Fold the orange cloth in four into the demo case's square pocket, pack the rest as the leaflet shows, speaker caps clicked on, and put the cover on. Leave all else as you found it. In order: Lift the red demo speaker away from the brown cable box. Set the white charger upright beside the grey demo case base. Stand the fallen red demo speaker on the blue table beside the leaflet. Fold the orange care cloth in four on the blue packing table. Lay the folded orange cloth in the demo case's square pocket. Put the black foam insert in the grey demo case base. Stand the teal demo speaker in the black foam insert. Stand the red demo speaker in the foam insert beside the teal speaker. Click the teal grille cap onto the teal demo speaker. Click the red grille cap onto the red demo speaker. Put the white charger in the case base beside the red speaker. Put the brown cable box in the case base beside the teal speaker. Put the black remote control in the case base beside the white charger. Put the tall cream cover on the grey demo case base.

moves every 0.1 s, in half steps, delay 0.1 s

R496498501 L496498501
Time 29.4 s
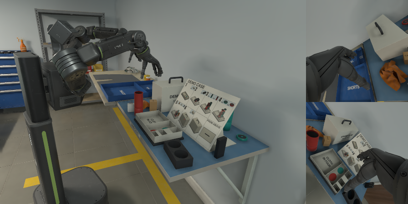C521 R496555480500600500576500565081t513490603i518589604m503590605r489590602l476588586e424533418 L468555594500600500424500435081t513510603i518411604m503410605r489410602l476412586e375513596

R493506519504498501500t500503501i500499501m500499500r500498500l500499501 L489502504
R488518549509494503500t500510503i500495502m500497501 L473508511500502500500
R481532582515492504500t500504501i500498501m500499500 L457516521500506500500
R477542605521492503500t500498500i500501500m500499500 L444522528500508500500
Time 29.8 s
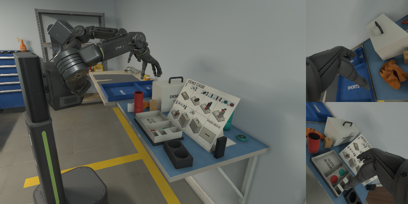C521 R494558486498600504574499567078t513496605i518585605m503588606r490588602l476587586e426534419 L465556596500600500423500436081t513510603i518411604m503410605r489410602l476412586e372513599

R473546616525490504500e540508509 L437526533500510500500
R471550618525490506500 L431528534500512500500
R471554616526488510500 L430528532500514500500e433502546
R471556618524486512500 L430528532500516500500e431508546
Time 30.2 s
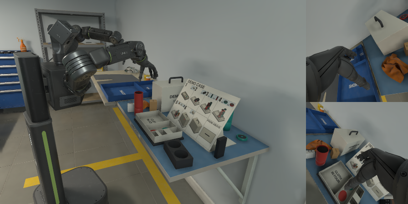C521 R490565504495599516571492570081t512491604i518587605m503588605r490588602l476587586e431534420 L455560601500600500420500440081t513510603i518411604m503410605r489410602l476412586e364512605

R471558616523482516500 L430528532498516500500e432512544
R473560616522478521500 L431528534498516500500
R474562610521474527500e595538547 L431528534498516500500
R477562603519472529500 L431528534500516502500
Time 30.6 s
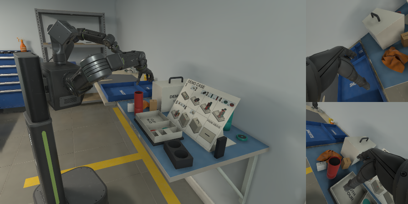C521 R484577527480594527562491578081t512491604i518587605m503588605r490588602l476587586e449539428 L442566607501600500414501450081t513510603i518411604m503410605r489410602l476412586e348515615

R479558591516472532500 L431528534500514502500
R481556580514470532500 L430528532500514502500e434550552
R485554569512470533500 L432528532500512500500
R490552561509468531500 L436526531500510500500
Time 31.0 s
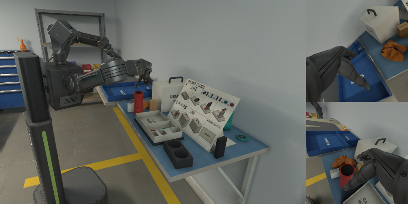C521 R480586542457586528549496587081t512491604i518587605m503588605r489588602l476587586e462544439 L430571612500600500410500457081t513510603i518411604m503410605r489410602l476412586e336522623

R492546548507470529500 L446522527500508500500
R494538534506476523500e545536549 L457516520
R497526519505484515500 L471510511500504502500
R497514507503492508500 L485504505
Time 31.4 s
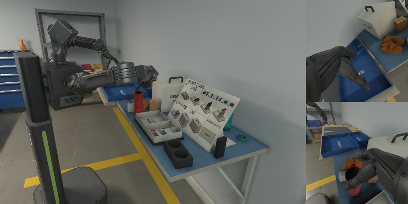C521 R479593548442578522536500593081t512491604i518587605m503588605r489588602l476587586e469547447 L423575616501600500408501461081t513510603i518411604m503410605r489410602l476412586e328527626

hold
hold
hold
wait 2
R498498498 L496498499
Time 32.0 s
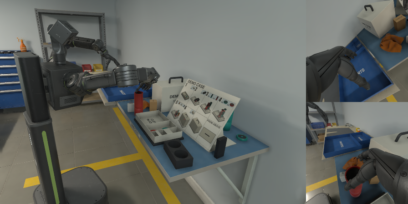C521 R479594549440577522534500594081t512491604i518587605m503588605r489588602l476587586e470549449 L422575616500600500408500461081t513510603i518411604m503410605r489410602l476412586e327528626

hold
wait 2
R498500498 L498498500
R495514497
R495530493500500502500
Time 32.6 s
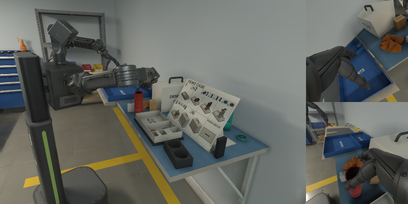C521 R479594548440577522534500594081t512491604i518587605m503588605r489588602l476587586e470550449 L422575616500600500408500461081t513510603i518411604m503410605r489410602l476412586e326528626

R495542493
R497548494
R498546498
R498540500
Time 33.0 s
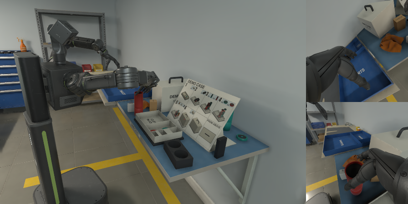C521 R478601548439576522534500594081t512491604i518587605m503588605r489588602l476587586e471553449 L422575616500600500408500461081t513510603i518411604m503410605r489410602l476412586e326528626

R498526500
hold
hold
hold
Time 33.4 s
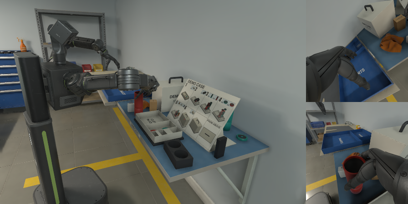C521 R478606548439576522534500594081t512491604i518587605m503588605r489588602l476587586e472554449 L422575616500600500408500461081t513510603i518411604m503410605r489410602l476412586e326528626

Rt500505501i500497501m500498500r500497500l500499500
Rt500507501i500494501m500496500r500495500l500498501
Rt500507500i500495500m500496499r500495500
Ri500497500m500496500r500495500
Rt500504500i500497500m500495500r500495500
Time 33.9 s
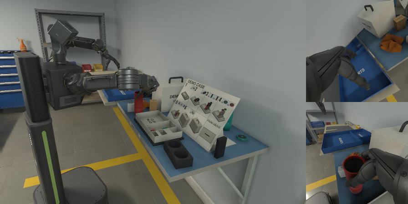C521 R478606548439576522534500594071t513499604i518581606m503583605r490582602l476585587e472554449 L422575616500600500408500461081t513510603i518411604m503410605r489410602l476412586e326528626

Rt500506500i500496500m500494500r500495500
Rt500506500m500495500r500495500l500503498
Rt500505500i500497500m500495500r500495500
Rt500501500i500496500m500495500r500495500
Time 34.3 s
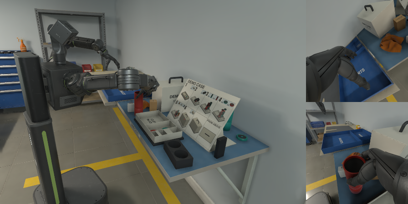C521 R478606548439576522534500594060t513504604i518577606m503577605r490576602l476587586e472554449 L422575616500600500408500461081t513510603i518411604m503410605r489410602l476412586e326528626

Rm500495500r500495500l500501500
Ri500497500m500495500r500495500
Ri500496500m499500500r500495500
Rm500501500r500495500
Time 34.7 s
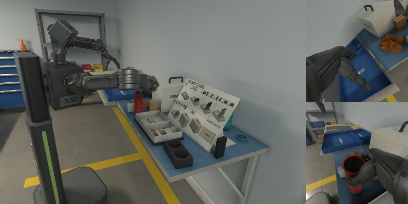C521 R478606548439576522534500594057t513503604i518573606m503573605r490569602l476588586e472554449 L422575616500600500408500461081t513510603i518411604m503410605r489410602l476412586e326528626

Rt500502500i500501500m500499500r500499500
Rt501519499i500493500m500495500
Rt502535494i500484499m500490499r500498500l500499501
Rt503544488i499477497m500487498r500494499l500498501
Ri499476496m501486497r500493499
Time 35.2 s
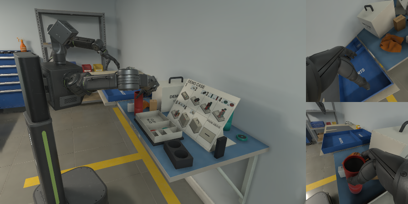C521 R478606548439576522534500594053t513507605i518573606m503573605r489568602l476587587e472554449 L422575616500600500408500461081t513510603i518411604m503410605r489410602l476412586e326528626

Rt503542487i499474496m501484497
Rr501493499
hold
hold
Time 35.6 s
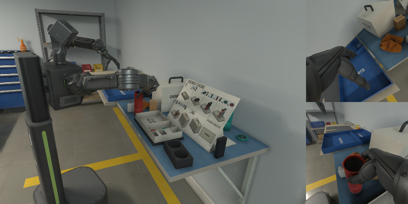C521 R478606548439576522534500594053t514508605i517573606m503572605r489567602l476586587e472554449 L422575616500600500408500461081t513510603i518411604m503410605r489410602l476412586e326528626

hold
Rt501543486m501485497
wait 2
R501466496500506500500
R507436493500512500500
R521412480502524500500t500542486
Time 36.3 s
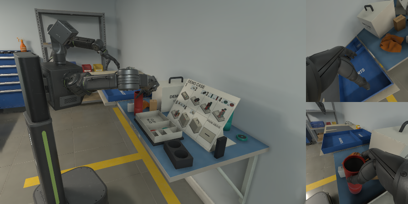C521 R479605548439576522534500594053t514508605i517573606m503572605r490567602l476586587e472554449 L422575616500600500408500461081t513510603i518411604m503410605r489410602l476412586e326528626

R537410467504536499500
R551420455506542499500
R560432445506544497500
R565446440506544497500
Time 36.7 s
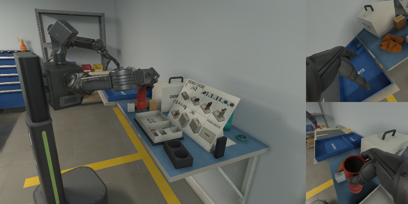C521 R484591543444576534551499586053t512507604i517572606m503572605r489567602l476586587e466552441 L422575616500600500408500461081t513510603i518411604m503410605r489410602l476412586e326528626

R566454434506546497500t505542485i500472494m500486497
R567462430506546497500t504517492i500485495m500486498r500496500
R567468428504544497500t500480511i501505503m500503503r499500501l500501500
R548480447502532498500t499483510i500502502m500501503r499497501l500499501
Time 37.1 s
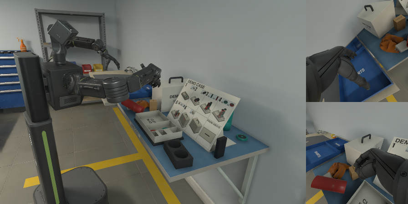C521 R498581532459575552574494567000t513546595i517550603m504552602r490560601l476586587e460566430 L422575616500600500408500461081t513510603i518411604m503410605r489410602l476412586e326528626

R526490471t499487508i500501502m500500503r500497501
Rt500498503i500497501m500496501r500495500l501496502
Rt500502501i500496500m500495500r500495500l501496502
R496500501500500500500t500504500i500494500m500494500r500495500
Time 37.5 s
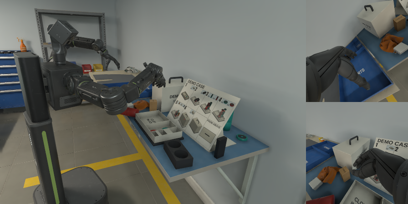C521 R504579527465575557581493559010t512531605i517551605m504553606r490557602l476584588e460570429 L422575616500600500408500461081t513510603i518411604m503410605r489410602l476412586e327528626

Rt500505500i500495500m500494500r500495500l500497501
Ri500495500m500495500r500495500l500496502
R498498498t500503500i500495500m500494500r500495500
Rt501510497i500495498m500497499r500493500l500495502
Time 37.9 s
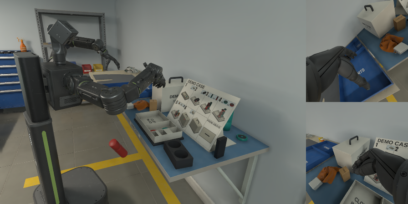C521 R504580527465575557581493559000t512535605i517545606m504547606r490550602l477580590e459570429 L422575616500600500408500461081t513510603i518411604m503410605r489410602l476412586e326528626

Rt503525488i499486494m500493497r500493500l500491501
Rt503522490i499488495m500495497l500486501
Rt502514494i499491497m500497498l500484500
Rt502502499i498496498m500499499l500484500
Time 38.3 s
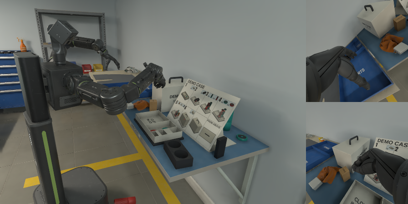C521 R504579527465575557581494559000t512541603i519543606m503544605r490543602l477568592e459570429 L422575616500600500408500461081t513510603i518411604m503410605r489410602l476412586e326528626

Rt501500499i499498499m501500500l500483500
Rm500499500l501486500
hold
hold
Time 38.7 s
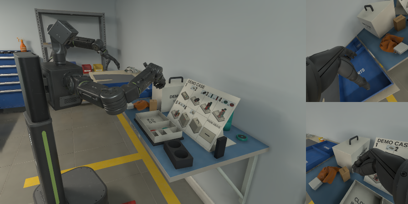C521 R504580527465575557581494559000t511538604i518544606m503544605r490542602l476546592e459570429 L422575616500600500408500461081t513510603i518411604m503410605r489410602l476412586e326528626

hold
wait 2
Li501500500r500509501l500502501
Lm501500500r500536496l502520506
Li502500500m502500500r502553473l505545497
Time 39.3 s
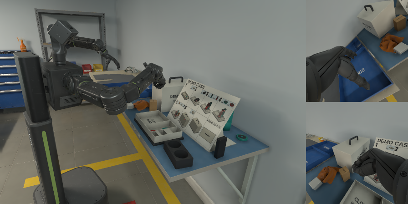C521 R504580527465575557581494559000t511538603i518544606m503544605r490542602l477544592e459570429 L422575616500600500408500461081t513510603i518411604m503410605r489416603l477414587e326528626

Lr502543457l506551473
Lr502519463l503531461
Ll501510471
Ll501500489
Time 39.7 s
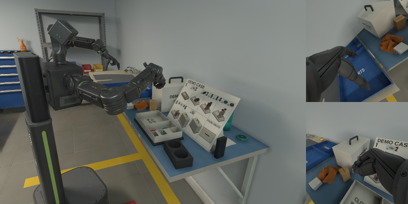C521 R504580527465575557581494559000t511538603i518544606m503544605r490542602l477544592e459570429 L422575616500600500408500461081t513511603i520411604m505410605r491467560l482468555e326528626

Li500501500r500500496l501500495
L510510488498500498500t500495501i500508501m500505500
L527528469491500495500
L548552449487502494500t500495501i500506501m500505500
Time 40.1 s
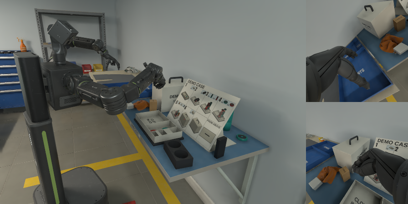C521 R504579527465575557581493559000t511538603i518544606m503544605r490542602l477544592e459570429 L423576615500600500408500461080t513508604i520416605m505413605r491467556l482468551e327528626

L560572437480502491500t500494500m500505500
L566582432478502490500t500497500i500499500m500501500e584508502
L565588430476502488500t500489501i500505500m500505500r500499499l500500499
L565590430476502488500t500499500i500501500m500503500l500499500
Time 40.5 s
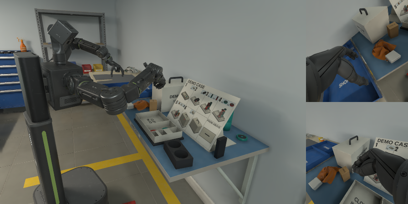C521 R504580527465575557581494559000t511538603i518544606m503544605r490542602l477544592e460570429 L435589603506599487408500462069t513500605i520420606m505418605r491467556l482468550e342529627

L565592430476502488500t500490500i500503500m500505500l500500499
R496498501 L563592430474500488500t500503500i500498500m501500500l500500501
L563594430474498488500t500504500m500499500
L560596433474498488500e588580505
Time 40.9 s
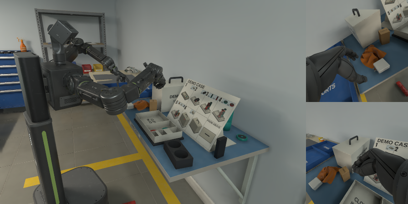C521 R504580527465575557581494559000t511538603i518544606m503544605r490542602l477544592e459570429 L446603593511596475407501462063t513497605i520421606m506421605r492466555l482467550e354535628

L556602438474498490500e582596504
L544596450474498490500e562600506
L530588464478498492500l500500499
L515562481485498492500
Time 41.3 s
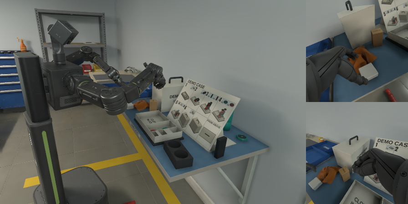C521 R504580527465575557581494559000t511538603i518544606m503544605r490542602l477544592e459570429 L457622582517590459408500461068t513501605i520420606m505420605r492466555l482467550e370553630

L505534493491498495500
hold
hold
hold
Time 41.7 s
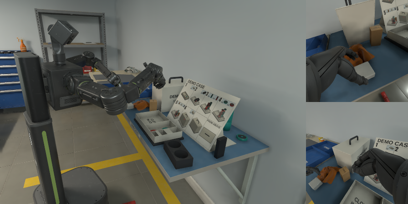C521 R504579527465575557581493559000t511538603i518544606m503544605r490542602l477544592e459570429 L458626581519588456408500460068t513501605i520420606m505420605r492466555l482467550e371559631

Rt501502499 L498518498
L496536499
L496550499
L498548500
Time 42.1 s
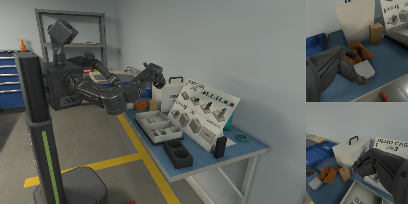C521 R504580527465575557581494559000t512537603i518544606m503544605r490542602l477544592e459570429 L458631580519588456408500461068t513501605i520420606m505420605r492466555l482467550e371563631

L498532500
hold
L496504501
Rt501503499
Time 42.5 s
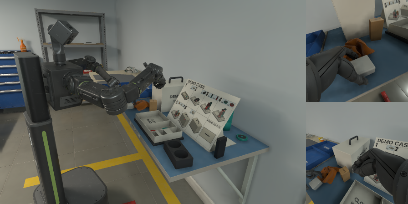C521 R504580527465575557581494559000t512537603i518544606m503544605r490542602l477544592e459570429 L458635580519588456408500460068t513501605i520420606m505420605r492466555l482467550e371567631

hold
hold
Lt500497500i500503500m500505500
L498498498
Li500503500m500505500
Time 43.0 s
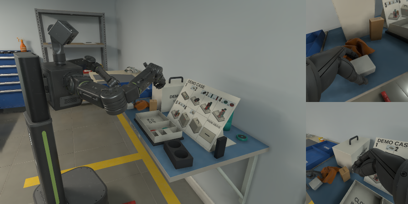C521 R504580527465575557581494559000t512537603i518544606m503544605r490542602l477544592e459570429 L458636580519588456408500460065t513499605i520422606m505423605r492466555l482467550e371567631

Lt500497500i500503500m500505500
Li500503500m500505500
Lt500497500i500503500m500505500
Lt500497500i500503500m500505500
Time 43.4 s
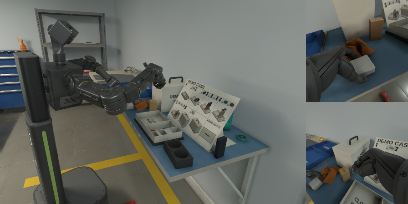C521 R504580527465575557581494559000t512537603i518544606m503544605r490542602l477544592e460570429 L458635580519588456408500460056t513496605i520426606m505429605r492466555l482467550e371567631

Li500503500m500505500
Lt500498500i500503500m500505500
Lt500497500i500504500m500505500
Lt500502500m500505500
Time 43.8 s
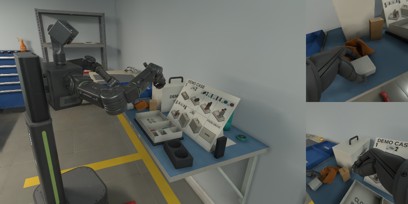C521 R504580527465575557581494559000t512537603i518544606m503544605r490542602l477544592e459570429 L458635580519588456408500460050t513494605i520430606m505433605r492466555l482467550e371567631

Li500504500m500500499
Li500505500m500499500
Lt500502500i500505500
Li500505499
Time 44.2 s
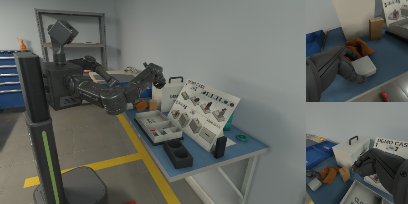C521 R504580527465575557581494559000t512537603i518544606m503544605r490542602l477544592e459570429 L458636580519588456408500460050t513496605i520434606m505433605r492466555l482467550e371567631

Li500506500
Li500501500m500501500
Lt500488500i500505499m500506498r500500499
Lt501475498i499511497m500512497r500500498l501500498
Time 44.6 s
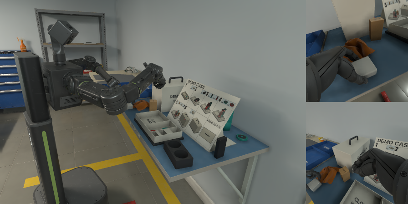C521 R504580527465575557581494559000t512537603i518544606m503544605r490542602l477544592e460570429 L458636580519588456408500460050t513498605i520438606m505434606r492466555l482467550e371567631

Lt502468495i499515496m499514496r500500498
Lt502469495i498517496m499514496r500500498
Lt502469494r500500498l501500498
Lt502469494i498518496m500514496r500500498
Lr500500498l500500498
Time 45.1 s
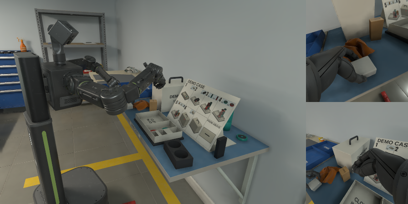C521 R504580527465575557581494559000t512537603i518544606m503544605r490542602l477544592e459570429 L458636580519588456408500460044t512494605i520438605m505437605r492466552l483467547e371567631

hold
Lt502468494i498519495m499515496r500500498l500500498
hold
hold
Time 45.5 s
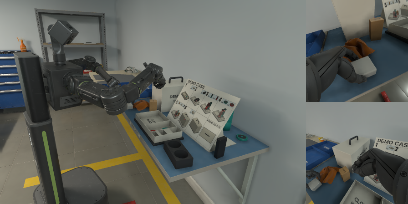C521 R504580527465575557581494559000t512537603i518544606m503544605r490542602l477544592e459570429 L458636580519588456408500460044t512495605i520438606m505438605r492466550l482467545e371567631

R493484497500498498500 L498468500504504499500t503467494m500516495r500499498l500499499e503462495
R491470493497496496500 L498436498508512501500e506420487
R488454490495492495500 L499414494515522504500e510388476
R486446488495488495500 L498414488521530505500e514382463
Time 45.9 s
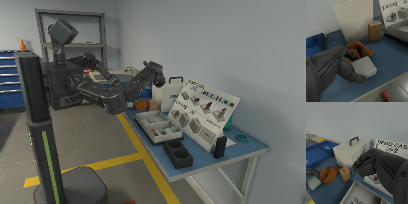C521 R503576526465576555579493560000t512537603i518544606m503544605r490542602l477544592e460569429 L457628580516590459406501466044t512495605i519439606m505438605r492465548l482466544e372557630

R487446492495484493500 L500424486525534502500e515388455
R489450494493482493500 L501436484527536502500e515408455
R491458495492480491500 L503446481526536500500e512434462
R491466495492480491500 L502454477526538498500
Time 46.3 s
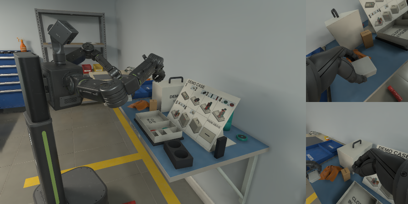C521 R502567524463580548573492568000t512537603i518544606m503544605r490542602l477544592e460560430 L458616578507595471401503487044t512495605i519439606m505438605r492465548l482466544e374541623

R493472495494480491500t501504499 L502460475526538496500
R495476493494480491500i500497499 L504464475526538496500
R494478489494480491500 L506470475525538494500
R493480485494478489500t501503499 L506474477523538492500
